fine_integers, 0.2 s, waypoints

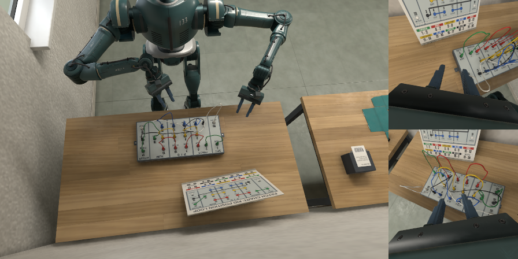R 417 -41 286, 54 35 -77, 54 -84 0, 40. L 487 320 245, 55 -32 -77, -51 -86 -1, 40. Base. Camera 908 -9 1243, -33 8 -94, 11 99 4
41749,-4068,28586,-26744,-7828,-9640,3956,48672,32032,24477,27041,-7398,9755,3998,0,0,0

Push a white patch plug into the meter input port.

43197,-9361,28622,-26814,-7783,-9681,3956,48669,32031,24478,27044,-7400,9754,3998,-18,-21,-1
